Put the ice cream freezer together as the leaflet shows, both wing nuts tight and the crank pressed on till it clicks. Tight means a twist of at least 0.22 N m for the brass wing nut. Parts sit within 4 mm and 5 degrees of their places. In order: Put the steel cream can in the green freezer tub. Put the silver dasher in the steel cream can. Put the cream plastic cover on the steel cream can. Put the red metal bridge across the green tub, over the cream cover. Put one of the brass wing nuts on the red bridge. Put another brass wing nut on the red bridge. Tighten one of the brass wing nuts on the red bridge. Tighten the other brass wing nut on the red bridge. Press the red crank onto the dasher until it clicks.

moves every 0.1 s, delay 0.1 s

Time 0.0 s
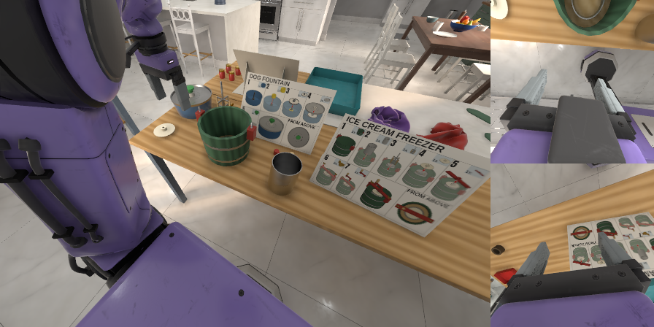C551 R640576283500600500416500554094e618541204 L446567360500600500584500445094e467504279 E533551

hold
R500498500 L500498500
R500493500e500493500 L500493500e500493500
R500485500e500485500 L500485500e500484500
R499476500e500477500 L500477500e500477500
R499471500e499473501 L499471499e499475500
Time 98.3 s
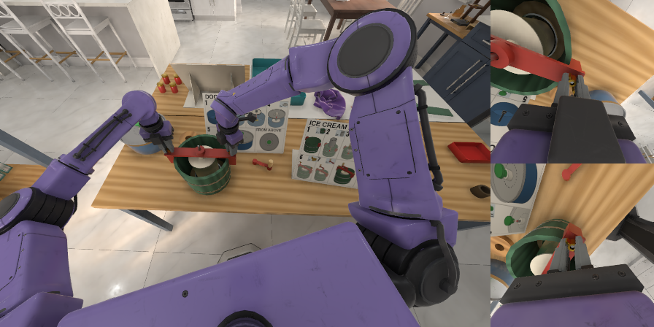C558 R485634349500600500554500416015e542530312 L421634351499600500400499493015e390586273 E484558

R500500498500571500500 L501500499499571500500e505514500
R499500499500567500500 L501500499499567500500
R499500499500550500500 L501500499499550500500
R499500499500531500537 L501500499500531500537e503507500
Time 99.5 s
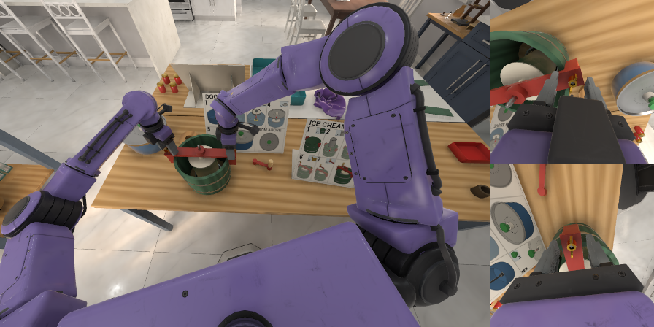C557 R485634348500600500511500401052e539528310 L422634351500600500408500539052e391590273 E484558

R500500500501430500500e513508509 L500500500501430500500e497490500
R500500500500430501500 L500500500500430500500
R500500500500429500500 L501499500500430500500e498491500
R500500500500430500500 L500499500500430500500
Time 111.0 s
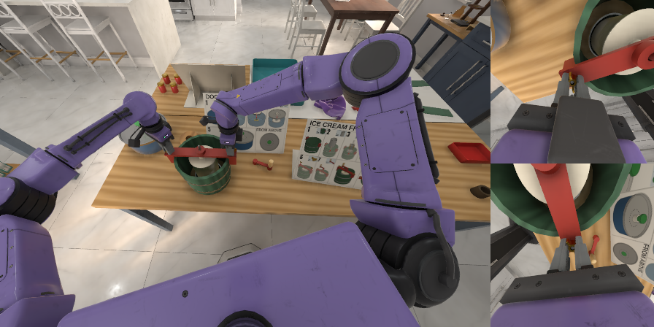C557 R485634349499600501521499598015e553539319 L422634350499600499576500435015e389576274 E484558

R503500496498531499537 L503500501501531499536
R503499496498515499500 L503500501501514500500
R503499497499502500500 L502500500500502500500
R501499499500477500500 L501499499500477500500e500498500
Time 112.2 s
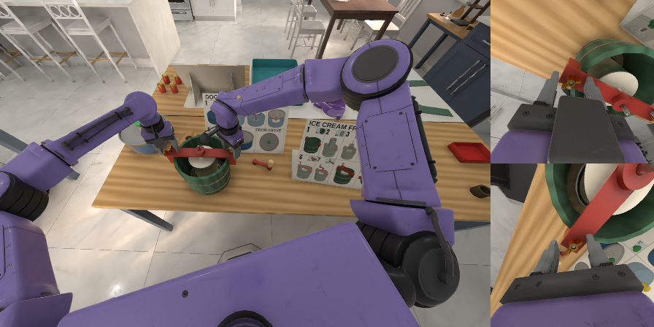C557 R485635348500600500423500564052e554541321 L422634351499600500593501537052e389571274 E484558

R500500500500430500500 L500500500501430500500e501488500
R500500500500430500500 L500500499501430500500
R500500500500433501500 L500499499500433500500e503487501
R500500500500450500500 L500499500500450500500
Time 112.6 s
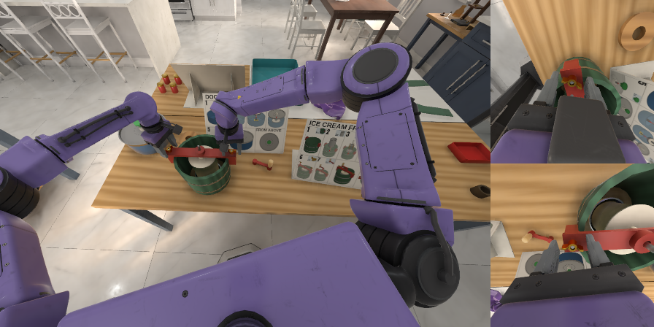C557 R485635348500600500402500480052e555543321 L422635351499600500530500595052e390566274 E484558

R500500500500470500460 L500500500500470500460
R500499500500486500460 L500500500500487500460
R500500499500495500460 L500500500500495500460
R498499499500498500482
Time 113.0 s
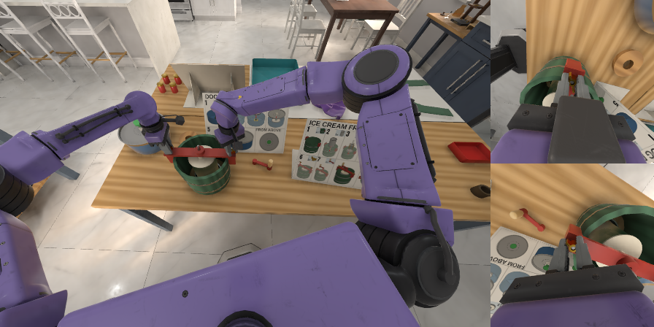C557 R485634348500600499417499445016e556544321 L421634351499600500493500600016e390563275 E484558

hold
L500500500500500500500
hold
hold
hold
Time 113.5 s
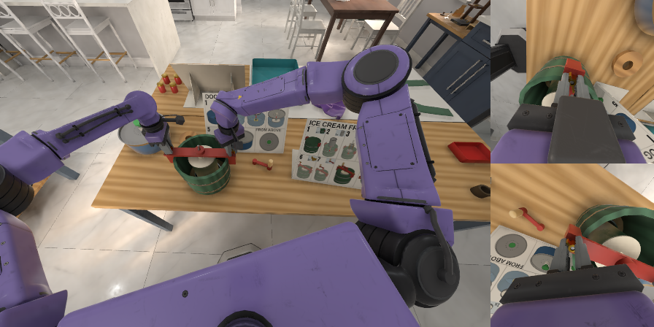C557 R485634348500600499417500444015e556544322 L421634351499600500492500600015e391563275 E484558

hold
R499499500501524500500 L500500500500523500500e498506499
R499500500501547500500 L500500500500546499500
R499500500500563500500e497494498 L500500500500562499500e497514497
R500500500500565500500 L500500500500565499500
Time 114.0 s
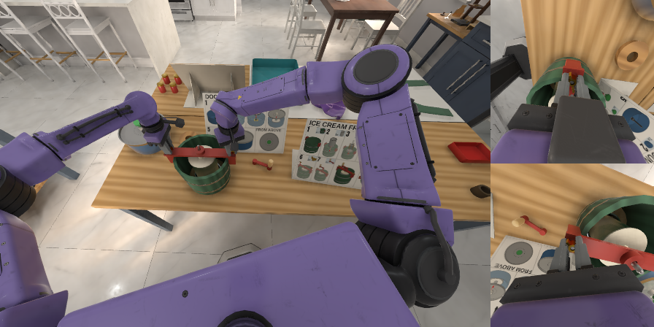C557 R485634348500600500406500467015e556543321 L422634351499600500517500599015e390565275 E484558

R500500500500565500500 L500500500500566500500e497515499
R501500500500565500500 L500500501500566500500
R502500500500565500500 L500500501500566500500e498515499
R503500500500566500500e496493497 L500500501500565500500
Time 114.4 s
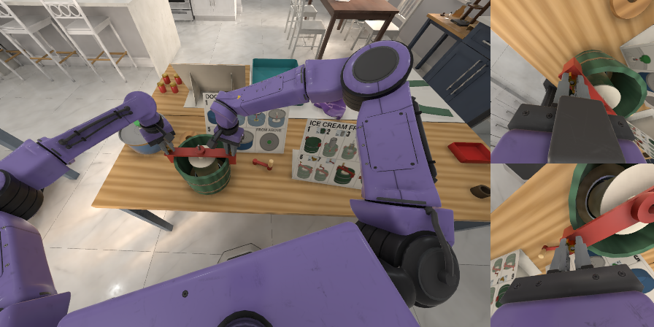C557 R485634348499600500411500547015e555542321 L422634351500600500584500554015e389569274 E484558

R503500500499566499500e498493497 L501500501500565500500e499515499
R504500499499566499500 L501500501500566500500
R504500498499566499500e495494497 L501500501500566500500e500514500
R505500498498566499500e495493496 L502500502500566500500
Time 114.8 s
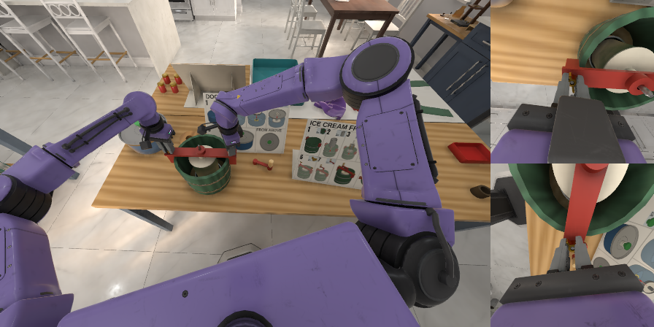C557 R485635349499600501475499597015e554540320 L422634351499600500597500474015e389574274 E484558

R505500497498566499500e494493496 L502500501500566500500
R504500496498564499500e495493496 L503500501500565500500
R504500496498560499500e495493496 L503500500500560499500
R504500495498554500500e495494496 L503500500500553499500
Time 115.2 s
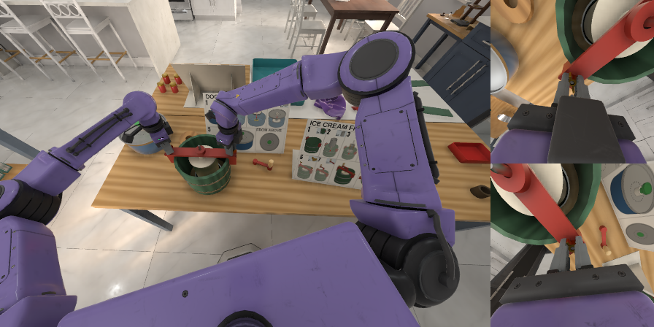C558 R485635349499600501554500584015e552538318 L422634351499600500546500411015e389578273 E484558

R503500495498544500500 L503500499500544499500
R503500494498536500500 L503500499500536499500
R503500494498527500500 L503500499500528500500
R502500494498521500500 L503500499500521500500
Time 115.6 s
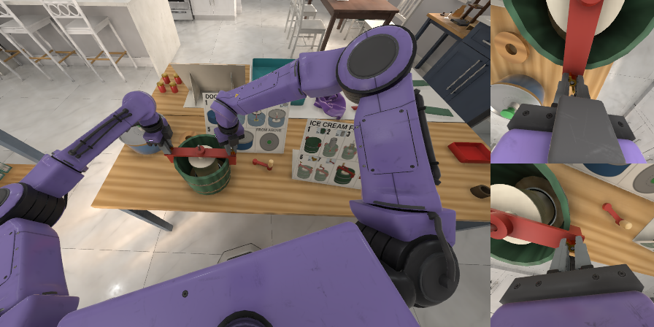C558 R485634349500600501592500540015e550536317 L421634351499600500489500401015e389581273 E484558

R502500494498516500500 L503500498500516500500e502507501
R502500494498513500500 L503500498499512500500
R501500494498510500500 L503500498499509500500
R501500495498507500500 L503500498499508500500
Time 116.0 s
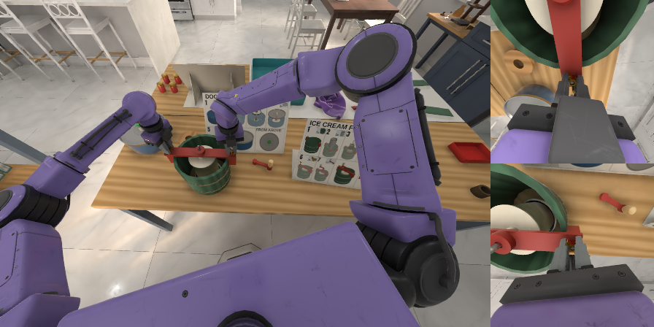C558 R485634349500600501598500519015e549535316 L421634351499600501467500405016e390583273 E484558

R501500495498505501500
R501500495498504501500 L503500497499504500500
hold
R501500495499503501500 L503500497499503500500
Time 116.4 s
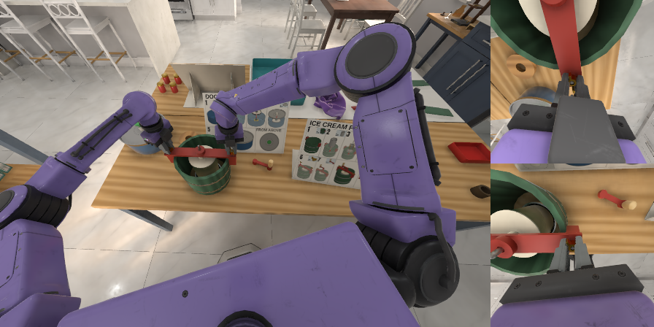C558 R485634349500600501599500513016e549535316 L421634351499600501462500408016e390583273 E484558

hold
L502500497499503500500
R501500495499502501500
hold
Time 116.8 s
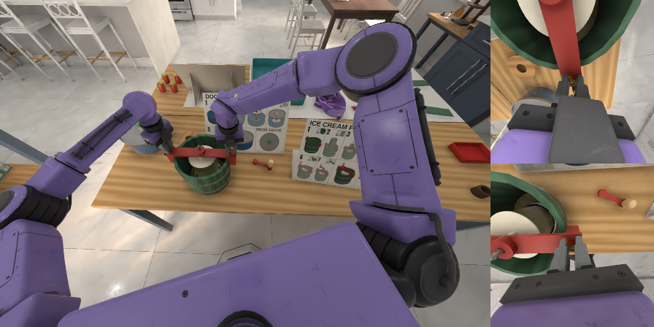C558 R485634349500600501599499511016e549535316 L421634351499600501460500408016e390583273 E484558

L502500497
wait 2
L502500497499503500500
L502500497499505500500
L502500497499505500500
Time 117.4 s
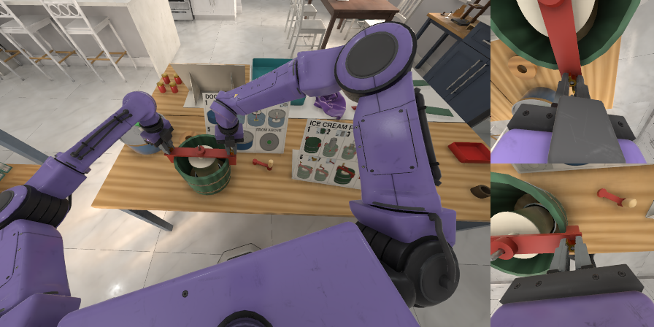C558 R485634349500600501599500510016e549535316 L421634351499600501459500409016e390583273 E484558

hold
hold
R501499498500500500500 L501499498500500500500
hold
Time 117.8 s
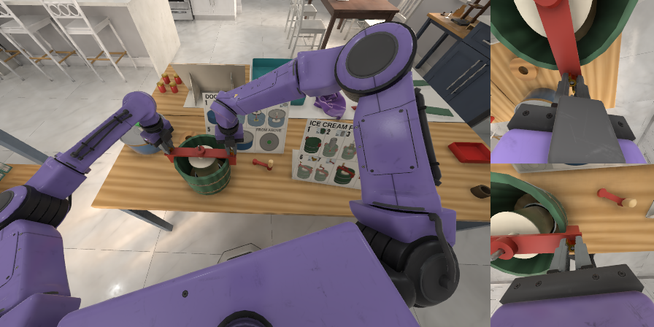C558 R485634349500600501599500510016e549535316 L421634351499600501456501410016e389583273 E484558

hold
hold
R501499499500500500500 L501499499500500500500
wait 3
R501499499500500500528 L501499499500500500528
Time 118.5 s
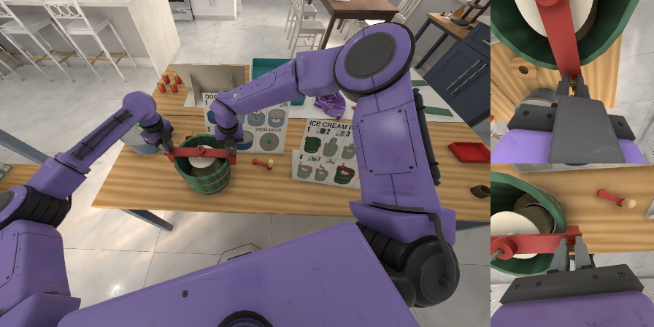C558 R485634349501600501599499511015e548535316 L421634351499600502457501410016e389583273 E484558

R500499498500501501500 L501499498499501500500
R500499496499501501500 L501499497498502500500
L501500498498503500500
R500500498499501501500
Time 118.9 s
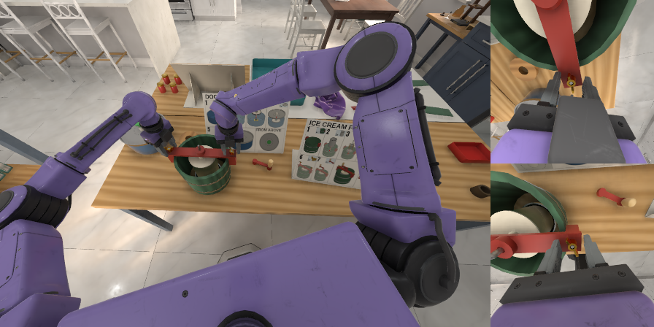C557 R485634349500600501600499510043e548535317 L421634351499600501456500410044e389583273 E484558

R500496499 L500496500
R500489500500500500504 L500489500
R506478504500495500500 L495476499
R515470510500488500506 L488464498e495484498
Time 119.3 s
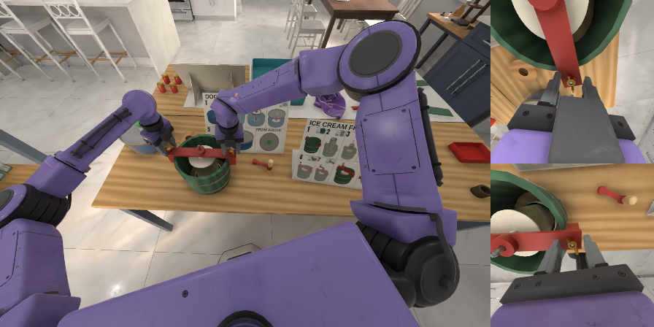C558 R485633348500600500600500509045e550534316 L422633351499600500454500411044e390582273 E484558

R528474520499480500500 L474459498e491483493
R540488528499474500505 L462463497e488484489
R546507532499472500500 L450472496499500499500e487488488
R545523532500471500500 L444480495e487492487
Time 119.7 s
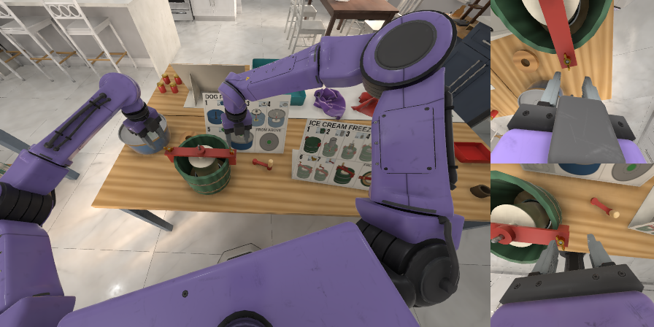C557 R493624355500600500595501530056e558532315 L413619350499600500455500411044e386576272 E484558

R538536528500471500500 L445489495e488496486
R530547522500470500500 L450499494e490500489
R522555515500471500500 L464507495e493503492
R515559510500471500500 L479512497e496506495
